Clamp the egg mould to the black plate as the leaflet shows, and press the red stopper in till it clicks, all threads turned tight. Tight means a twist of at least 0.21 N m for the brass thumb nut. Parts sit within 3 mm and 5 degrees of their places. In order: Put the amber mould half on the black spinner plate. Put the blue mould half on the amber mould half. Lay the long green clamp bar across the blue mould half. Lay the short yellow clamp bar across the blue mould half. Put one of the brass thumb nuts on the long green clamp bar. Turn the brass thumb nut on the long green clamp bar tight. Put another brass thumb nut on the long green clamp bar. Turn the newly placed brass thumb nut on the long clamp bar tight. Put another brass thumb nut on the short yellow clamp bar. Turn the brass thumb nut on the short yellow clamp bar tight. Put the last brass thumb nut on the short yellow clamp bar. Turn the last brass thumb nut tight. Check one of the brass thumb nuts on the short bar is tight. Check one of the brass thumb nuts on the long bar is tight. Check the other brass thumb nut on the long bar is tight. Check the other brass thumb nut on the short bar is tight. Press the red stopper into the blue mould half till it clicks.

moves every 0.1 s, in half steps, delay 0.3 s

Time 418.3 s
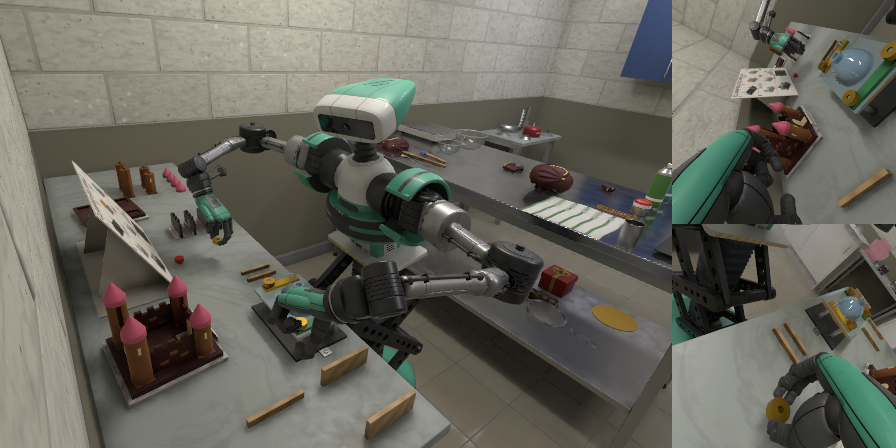C526 R421644507484599498586514451023t515528624i524566625m506566625r490541557l478542551e431590595 L489617373461591488562516423016t517474607i517431608m506456574r490460566l479461560e588594401

R560476457490446513500e484478455
R561478455493446510500e484474448
R561478455495446506500e484476438
R561478455496444502500e486478432
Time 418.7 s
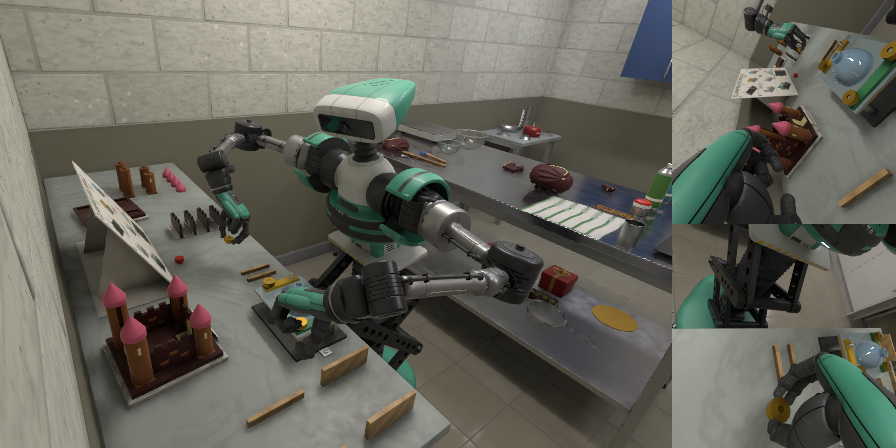C526 R433638498470594484595528484022t515529624i524566625m506566625r490542556l478542551e428586588 L489617373461591488562516423016t517474607i517431608m506456574r490460566l479461560e588594401

R562482454497444500500
R560482453501444498500
R559482451507446498500
R557484450510446497500e505484394
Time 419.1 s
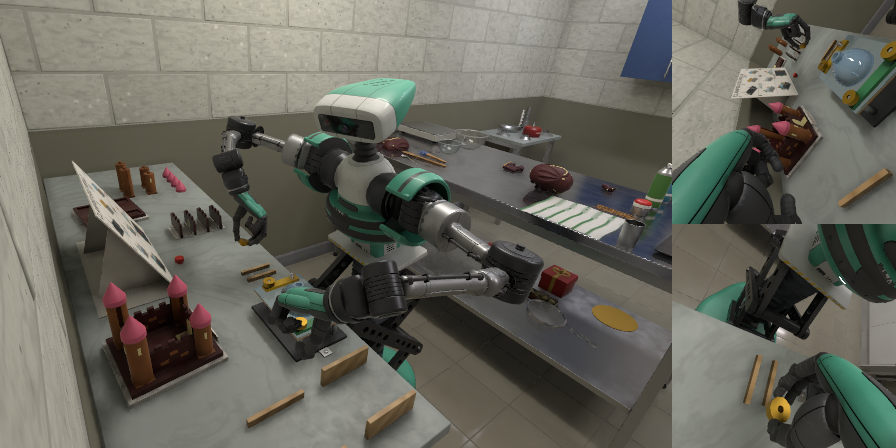C526 R447633487475591468592533523022t515529624i524566625m506566625r490543556l478542551e425581574 L489617373461591488562516423016t517474607i517431608m506456574r490460566l479461560e588594401

R557486450514446498500e515482386
R556486452518448499500e525486384
R555490454520450500500e536490382
R554494455523452502500e546494385
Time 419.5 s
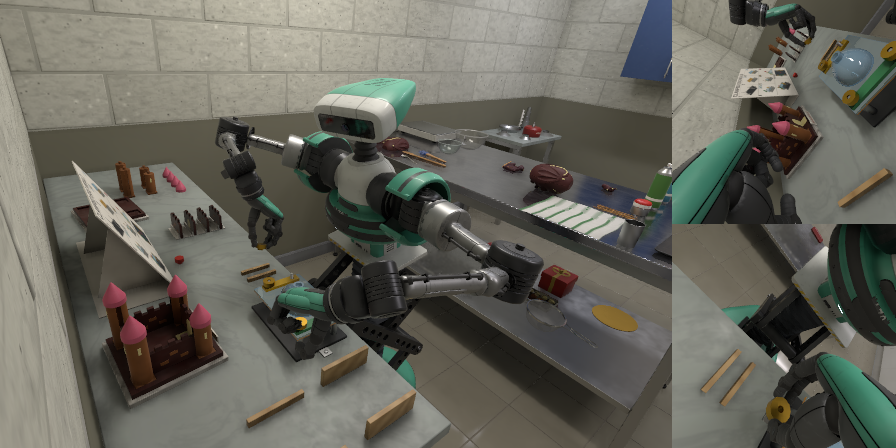C526 R460629476491593464575530559022t515529624i524566625m506566625r490543556l478542551e424578554 L489617373461591488562516423016t517474607i517431608m506456574r490460566l479461560e588594401

R550498457526454505500e558498386
R546504462527458508500e564500398
R537514470523466510500
R524524481516476509500
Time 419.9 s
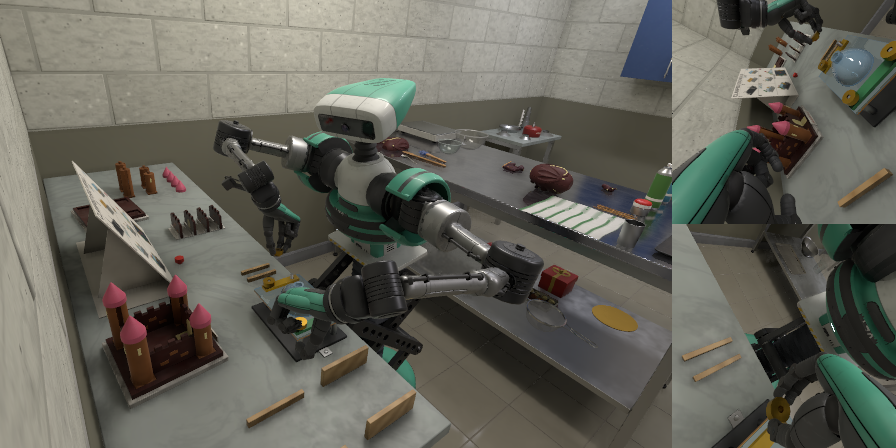C526 R472627466503597478546518587022t515529624i524566625m506566625r490543556l478542551e431575528 L489617373461591488562516423016t517474607i517431608m506456574r490460566l479461560e588594401

R513522490510486507500
R505512496
Rt499509498i499495499m500495498
hold
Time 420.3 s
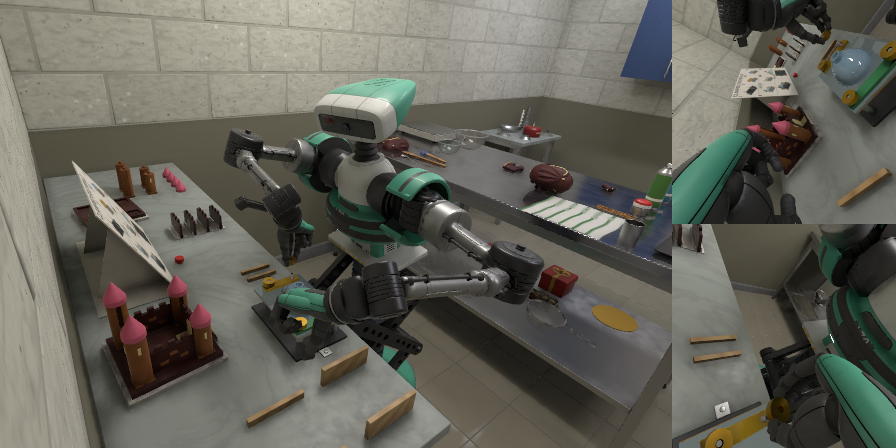C526 R480630460501600496521504598022t515529624i524566625m506566625r490543556l478542551e443577510 L489617372461591488562516423016t517474607i517431608m506456574r490460566l479461560e588593401

hold
R500508500i499496499
R502518501503500500500
R502520501
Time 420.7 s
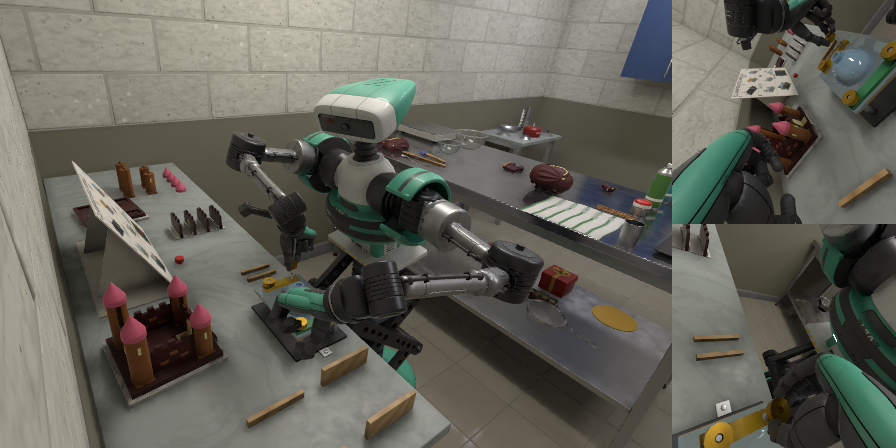C526 R481632459500600498519502598023t514528624i524565625m506566625r490543556l478542551e444578508 L489617373461591488562516423016t517474607i517431608m506456574r490460566l479461560e588593401

R500518500
R500514500
R502512501
R502510501e497518498
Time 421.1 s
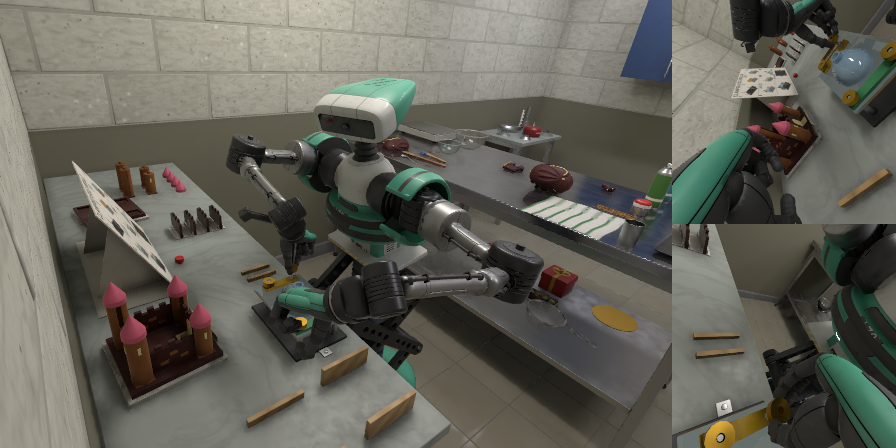C526 R481635459500600499519501598023t514528624i523565625m506566625r490543556l478542551e444580507 L489617372461591488562516423016t517474607i517431608m506456574r490460566l479461560e588593401

R500510500t502510498e496520499
R500506500e497512500
Rt502511497e500502500
Rt501511497i499494499m500494498
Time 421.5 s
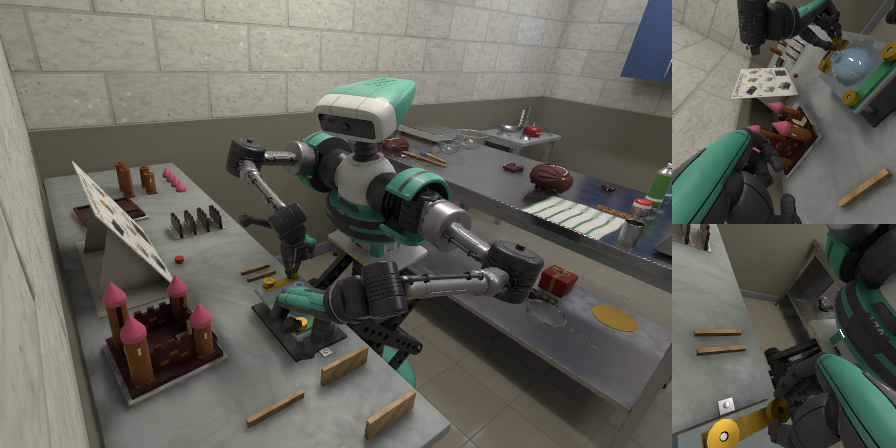C526 R481638459500600499519501598023t514528624i523565625m506566625r490543556l478542551e444582507 L489617373461591488562516423016t517474607i517431608m506456574r490460566l479461560e588593401

Rt501510498i499495499
R500500500500508500500t501510497
R500500500500546500500t501511497i499494498
R498500499500588500500i499495498e464512535
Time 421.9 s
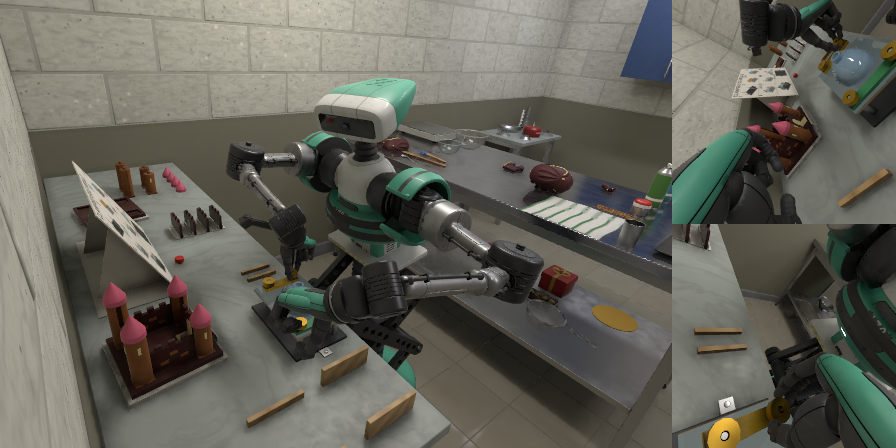C526 R481639459500600499519501598023t514528624i523566625m506566625r490543556l478542551e444584507 L489617373461591488562516423016t517474607i517431608m506456574r490460566l479461560e588593401

R496500499498608499500e451504556
R496500499498610499500t501512497i499493498m500493498
R497500500498610499500t502513496i499492498m500492497e447494580
R497502500498612499500t502514496i499491498m500490497
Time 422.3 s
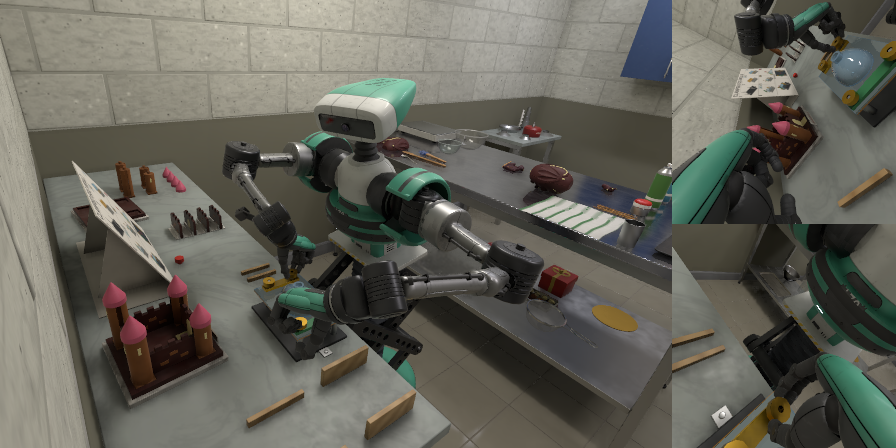C526 R481639459499600500559501581023t515529624i523566625m506566625r490543556l478542551e440585510 L489617373461591488562516423016t517474607i517431608m506456574r490460566l479461560e588593401

R497502500498612499500e459480594
R499502502497612500500m499491497
R498502503499612502500e485448586
R496502502499608502500
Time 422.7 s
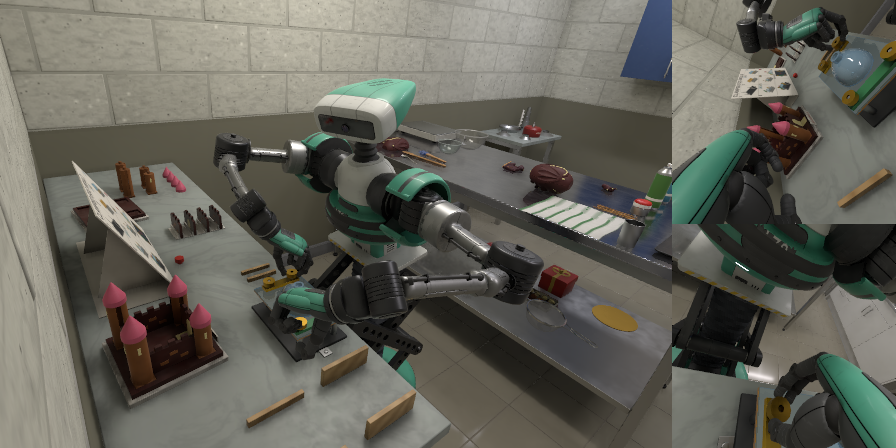C526 R481639459500600500599500511022t515529624i524566625m507567625r490543556l478542551e429584527 L489617373461591488562516423016t517474607i517431608m506456574r490460566l479461560e588594401

R496502502497596500500e519418552
R496502502497582500500
R496502502499572502500e561382508
R496502502500560503500
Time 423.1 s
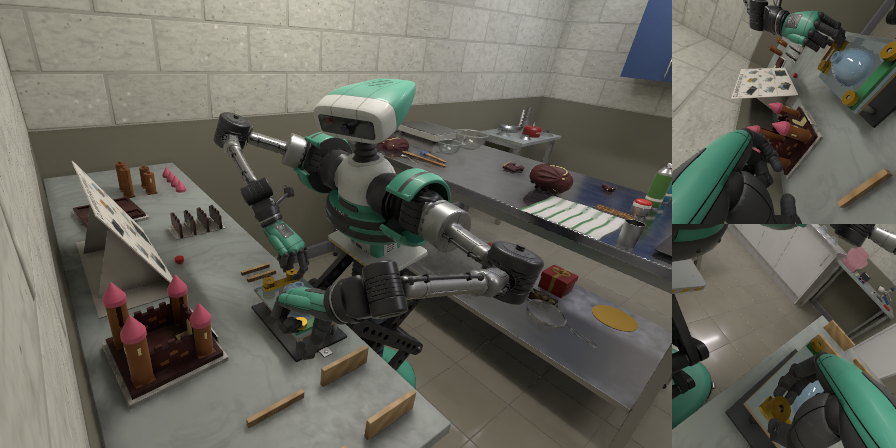C526 R481639460500600500577500436022t515529624i524566625m506566625r490543556l478542551e426574545 L489617373461591488562517423016t517474607i517431608m506456574r490460566l479461560e588594401

R494502501500548503500
R493502502499542502500
R493502502500540503500e606416475
R493502502502540504500e574450481
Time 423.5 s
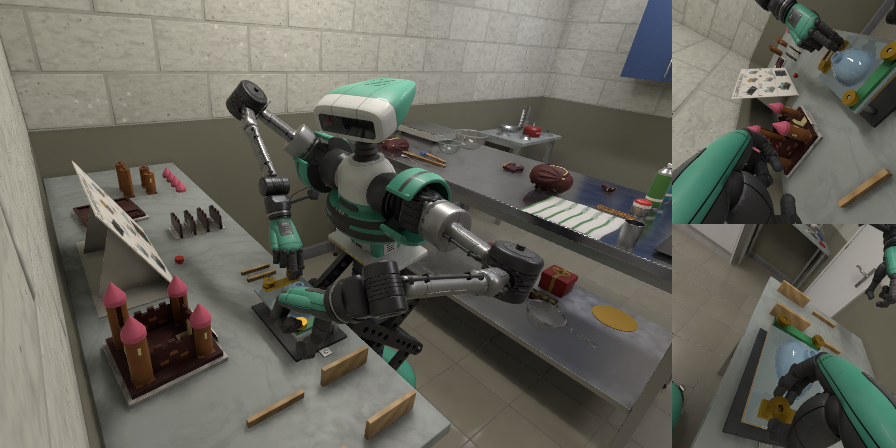C526 R482639460501600500537500407022t515529624i524566625m506566625r490543556l478542551e437551548 L489617373461591488562516423016t517474607i517431608m506456574r490460566l479461560e588594401

R495504504502550504500e509496492
R495504504500572503500e458532489
R494502501499590502500e451548466
R496502499498602503500t499514496e472546437
